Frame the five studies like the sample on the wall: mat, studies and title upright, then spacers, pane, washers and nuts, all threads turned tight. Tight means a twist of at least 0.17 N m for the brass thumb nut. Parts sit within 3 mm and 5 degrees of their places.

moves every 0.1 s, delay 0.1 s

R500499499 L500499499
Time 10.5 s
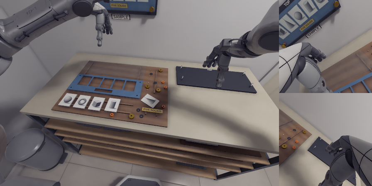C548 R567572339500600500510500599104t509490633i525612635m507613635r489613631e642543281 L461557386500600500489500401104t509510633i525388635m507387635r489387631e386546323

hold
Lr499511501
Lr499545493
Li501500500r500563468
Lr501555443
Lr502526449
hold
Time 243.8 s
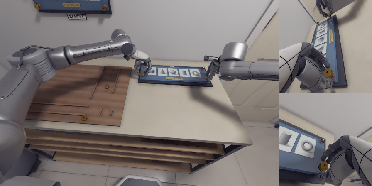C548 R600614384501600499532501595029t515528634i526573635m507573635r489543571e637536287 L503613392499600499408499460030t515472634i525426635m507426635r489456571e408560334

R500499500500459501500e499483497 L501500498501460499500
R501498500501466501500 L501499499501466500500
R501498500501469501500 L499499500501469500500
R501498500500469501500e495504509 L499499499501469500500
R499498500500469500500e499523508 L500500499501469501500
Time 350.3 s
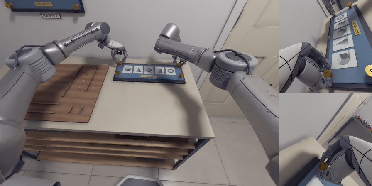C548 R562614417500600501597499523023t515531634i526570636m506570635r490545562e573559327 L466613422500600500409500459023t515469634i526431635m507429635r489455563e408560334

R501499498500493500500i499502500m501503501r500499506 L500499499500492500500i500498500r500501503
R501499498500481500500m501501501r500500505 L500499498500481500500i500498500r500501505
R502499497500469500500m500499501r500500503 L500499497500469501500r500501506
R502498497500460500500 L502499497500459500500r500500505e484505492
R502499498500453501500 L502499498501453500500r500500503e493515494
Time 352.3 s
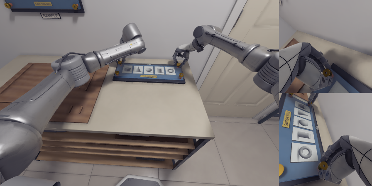C548 R563614416500600500425500567018t516533634i525568636m507567635r490544570e604554316 L467614422499600500586501450019t516466634i525432635m507431635r489456570e433569338

R498499497501543500500t501513496i499492498m499494498r500500497e510508493 L499498498500543499500t500492498i499505499m500507498r500500497e454498491
R498499498501546500500t501513496m499493497r500500497e500523498 L499498498500546499500t500490497i499506498m500508497r500500497
R498498498501549501500t501512496r500500497 L499499499500549499500t500488496r500500497
R498498499501552500500t500512496m500494497r500500497 L499499499500552499500t500488497r500499497
R497498500501554499500t500511496r500501497 L499498499500554499500t500488497r500499497
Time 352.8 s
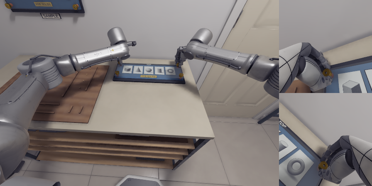C548 R563614416500600499496501600017t516535634i526568636m506567635r490544565e610558313 L467614422499600500523500403017t516466633i525433634m507432635r489456565e409568333

R497498500501555499500t500511497r500501497e456506521 L499498499500554498500t500488496r500499497
R498498499501553499500t500512496m500495498 L499498499500553498500t500488496r500499497e492480501
R498498499500550499500t500513496r499501498 L500498500500550499500t500488496
R498498500500546499500t500509498i499495499m500497499r500501499e438497520 L500498500500545499500t500492498i500503499m500505498
R499498500500538499500t500502500i500499500m500499500r500500501 L501498500500538498500t500498500i500501500m500501500r500500501
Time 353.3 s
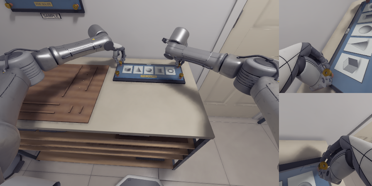C548 R563614416499600500579501561017t516534634i526567636m506566635r489545561e589561323 L466614422499600500433499426017t516466633i525433634m507432635r489455561e400560330

R499497500500528499500t500499500i500501500m500501500 L501498499500528498500t500500501i500499500m500499500
R499498499500515499500 L502498499499515499500t500500499
Rt500499500i500501500 Lt500500499i500498500m500498500r500501501
R500498498501501499500t500499500i500501500m500500499 Lt500500499m500498500
Rt499496500i500504500m500502499 Lt500501500i500497500m500497500
